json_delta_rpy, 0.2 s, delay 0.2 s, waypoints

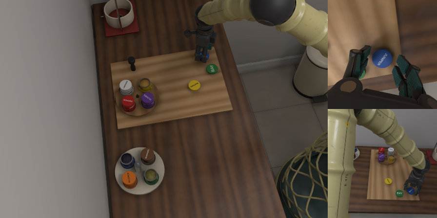R 452 -677 44, -1 0 -100, -70 -71 1, 64. Base. Camera 974 215 1341, -16 -47 -87, -91 41 -5

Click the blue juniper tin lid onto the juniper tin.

{"arm": {"position": {"x": 0.0, "y": 0.0, "z": -10.0}, "rotation": {"roll": 0.1, "pitch": 0.0, "yaw": 0.0}}, "base": {"forward": 0.6, "left": 0.1, "turn_left": 0.0}}
